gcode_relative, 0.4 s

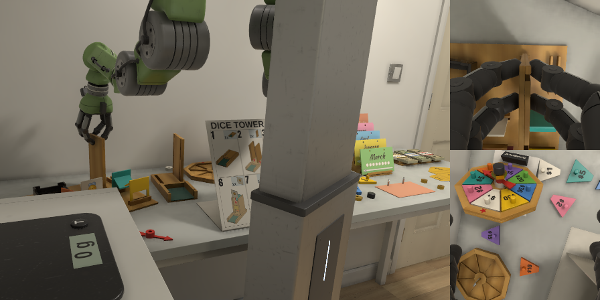R 174 -530 314, 9 -33 -94, -97 18 -16, 126, tips 18 -74 147, 18 74 147, -18 74 147, -18 -74 147. L 596 46 165, 24 -3 -97, -11 -99 0, 3, tips 19 9 146, 18 -10 146, -18 -10 146, -18 9 145. Base. Camera -417 687 460, 59 -77 -26, -78 -62 6

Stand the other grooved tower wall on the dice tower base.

T2 G91 G1 X-4.0 Y-5.1 Z46.3 A0.0 B-0.1 C-1.6 S0.0
